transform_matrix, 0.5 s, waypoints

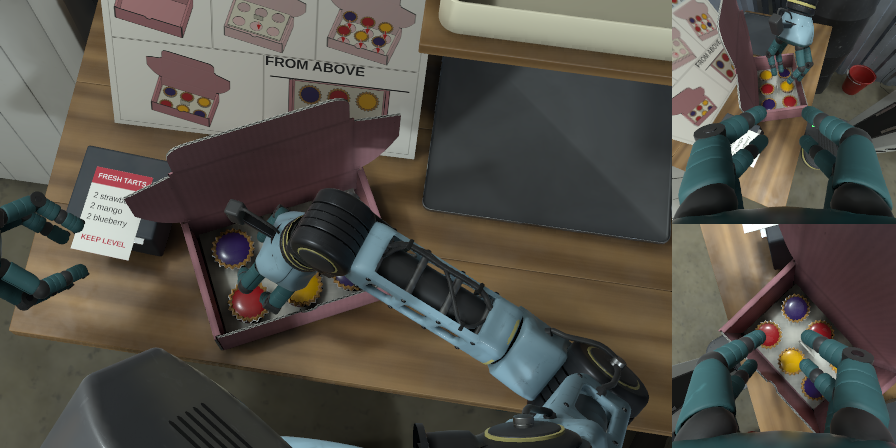R 387 -28 125, 18 36 -92, 87 -49 -2, 36, tips 19 -26 131, 19 26 131, -19 26 131, -19 -39 131. L 374 180 254, 6 -77 -64, -100 -8 0, 36, tips 19 26 131, 19 -26 131, -19 -26 131, -19 26 131. Base. Camera 33 -100 1255, 33 -1 -94, -8 -100 -2
right matrix: 0.455 0.873 0.175 0.387 0.797 -0.487 0.357 -0.028 0.397 -0.023 -0.917 0.125; gripper: 0.036; thumb: 0.019 -0.026 0.131; index: 0.019 0.026 0.131; middle: -0.019 0.026 0.131; ring: -0.019 -0.039 0.131
left matrix: 0.048 -0.997 0.062 0.374 -0.639 -0.079 -0.765 0.180 0.768 -0.003 -0.640 0.254; gripper: 0.036; thumb: 0.019 0.026 0.131; index: 0.019 -0.026 0.131; middle: -0.019 -0.026 0.131; ring: -0.019 0.026 0.131
base: 0.000 0.000 0.000

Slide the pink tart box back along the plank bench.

right matrix: -0.042 0.998 -0.056 0.361 0.827 0.066 0.559 -0.088 0.561 -0.022 -0.827 0.118; gripper: 0.035; ring: -0.019 -0.026 0.131
left matrix: 0.049 -0.997 0.063 0.374 -0.640 -0.079 -0.764 0.180 0.767 -0.003 -0.642 0.253
